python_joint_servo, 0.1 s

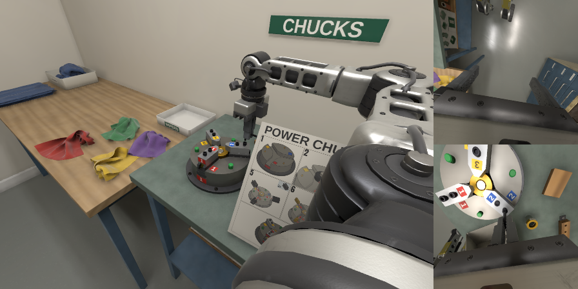R joints 90 94 -90 92 -90 91 3, 335 -552 1019, 0 0 -100, -9 -100 0, 5. L joints 154 38 -118 95 138 -103 50, 357 188 1307, 0 0 -100, 0 100 0, 110. Torso joints 469. Base. Head -53 36. Camera 93 -70 1358, 49 -65 -58, -79 -61 0
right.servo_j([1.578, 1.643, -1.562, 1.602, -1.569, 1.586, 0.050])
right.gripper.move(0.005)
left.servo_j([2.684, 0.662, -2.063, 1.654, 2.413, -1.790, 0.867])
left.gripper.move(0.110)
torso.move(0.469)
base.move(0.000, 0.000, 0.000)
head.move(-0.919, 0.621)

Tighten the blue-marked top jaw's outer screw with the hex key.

right.servo_j([1.578, 1.644, -1.561, 1.601, -1.570, 1.588, 0.049])
right.gripper.move(0.000)
head.move(-0.918, 0.620)
